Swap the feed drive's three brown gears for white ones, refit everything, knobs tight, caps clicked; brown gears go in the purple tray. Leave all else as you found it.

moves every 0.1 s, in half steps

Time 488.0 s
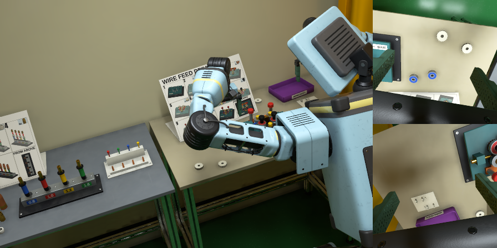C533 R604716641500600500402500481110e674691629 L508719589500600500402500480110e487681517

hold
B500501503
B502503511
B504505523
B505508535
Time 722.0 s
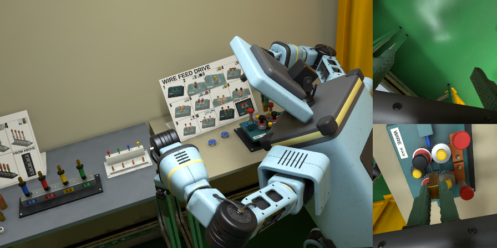C533 R554738637500600500471500596013e621707665 L463719481500600500446500416110e500680415

R500520500494500501500
R500540500489500501500
R500554503488502503500e527518498
R500558500490502502500e522512498
R500550500
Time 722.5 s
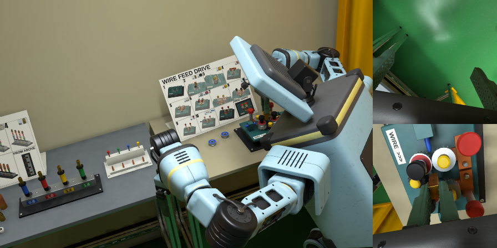C533 R554750637499600492471507596013e626710665 L463719481500600500446500416110e500680415

R500536500
R500522500
R500512500
R502506504
R503502505
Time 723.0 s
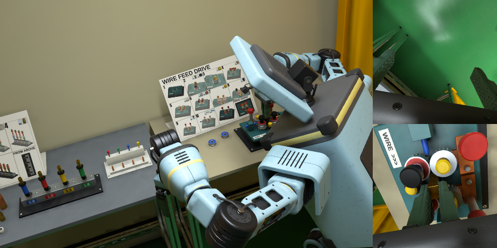C533 R554754637498600492471507595013e627712665 L463720481500600500446500416110e500680415

R505502509
R505504509
R502504504504500498500
R500506503510500498500
R498510499514500496500
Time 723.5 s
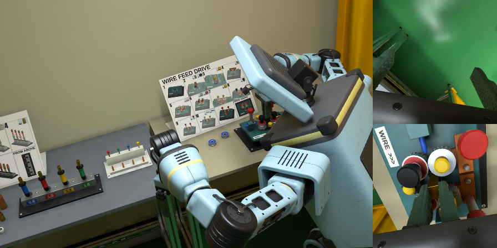C533 R555755637499600494471505596013e627712664 L463720481501600500446500416110e500680415

R497510495514500496500
R498506496
R500502497503500500500
hold
R500500500
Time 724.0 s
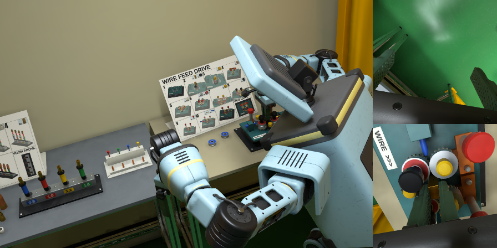C533 R554757637501600500471500596013e624712665 L463719481500600500446500416110e500680415

R500500500500500500514
R500500500500500500510
hold
hold
hold
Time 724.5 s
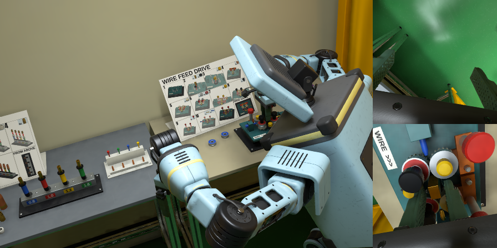C533 R554757637501600500471500596027e624712665 L463719481500600500446500416110e500680415

hold
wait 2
R500498500
R500482500
R500460500500500500540
R503432497500496500540
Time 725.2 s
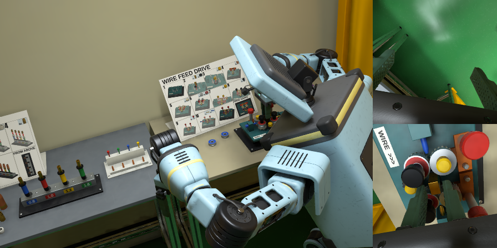C533 R554752637501600500471500596030e624711665 L463719481500600500446500416110e500680415

R505412494500492500540
R509408492500484500536
R514414488500478500500
R514436488500478500500e497470497 Le500502500
R512460489500482500500e503470497
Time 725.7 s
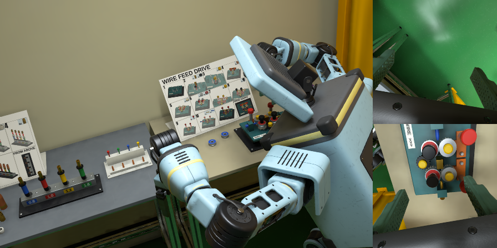C533 R557730634500600500457500590080e622704665 L463720481501600500446500416110e500681415

R507482495500488500500
R501494498
hold
hold
hold
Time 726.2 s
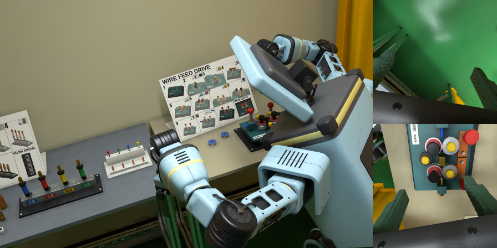C533 R558728633500600500452500588080e622701664 L463720481501600500446500416110e500680415

hold
hold
hold
hold
hold
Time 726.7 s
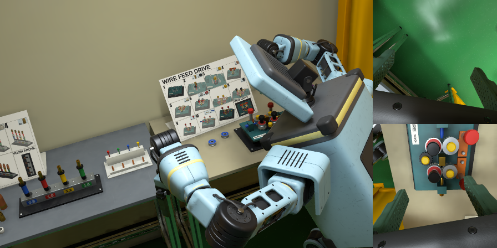C533 R558728633500600500452500588080e622701665 L463719481500600500446500416110e500680415

done
